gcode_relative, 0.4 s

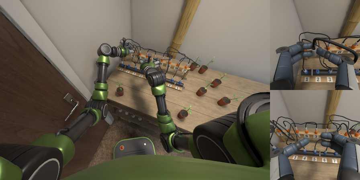R 622 -191 1109, 85 -42 -31, -41 -91 10, 27, tips 0 -23 130, 12 22 130, -12 22 130. L 780 -54 1106, 83 -44 -36, -52 -84 -18, 5, tips 0 11 128, 12 -11 131, -12 -12 131. Base. Camera 101 -9 1610, 50 -7 -86, -13 -99 0

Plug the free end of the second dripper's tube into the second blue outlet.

T1 G91 G1 X-9.7 Y-4.7 Z0.6 A0.8 B0.0 C-0.1 S27.2
T2 G91 G1 X-4.9 Y3.0 Z-85.5 A-0.9 B-0.1 C-0.7 S0.0
